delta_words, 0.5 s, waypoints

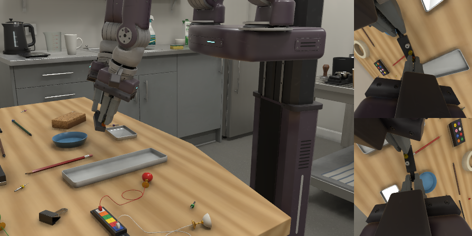R -218 242 960, -18 89 -42, -90 -32 -30, 12. L -183 248 880, -36 93 9, 91 37 -18, 7. Base. Camera 355, 0 27 96, 100 0 0

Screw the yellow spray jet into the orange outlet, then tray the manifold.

R right 0 tipaway 0 close 5 L right 0 tipnear 7 cw 19 tipleft 2 open 2 B500500500
